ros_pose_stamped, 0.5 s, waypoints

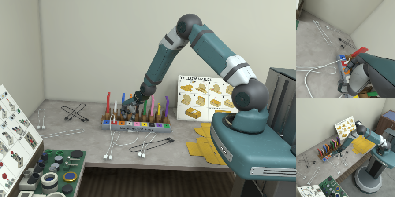R 451 -440 120, -2 -3 -100, 68 -73 1, 17, tips 16 24 119, 16 69 120, 7 44 74. Base. Camera 466 742 707, -9 -93 -37, -99 6 10
pose: {position: {x: 0.4505, y: -0.4399, z: 0.1197}, orientation: {x: 0.931, y: 0.364, z: -0.013, w: 0.011}}
gripper: {position: 0.0173}
thumb: {thumb_x: 0.0161, thumb_y: 0.0242, thumb_z: 0.1189}
index: {index_x: 0.0160, index_y: 0.0692, index_z: 0.1202}
middle: {middle_x: 0.0067, middle_y: 0.0436, middle_z: 0.0738}
base: {forward: 0.0000, left: 0.0000, turn_left: 0.000}

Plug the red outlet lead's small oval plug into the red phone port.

pose: {position: {x: 0.4320, y: -0.3648, z: 0.0497}, orientation: {x: 0.924, y: 0.378, z: -0.024, w: -0.057}}
gripper: {position: 0.0472}
thumb: {thumb_x: 0.0151, thumb_y: 0.0042, thumb_z: 0.1229}
index: {index_x: 0.0150, index_y: 0.0892, index_z: 0.1242}
middle: {middle_x: 0.0066, middle_y: 0.0434, middle_z: 0.0734}
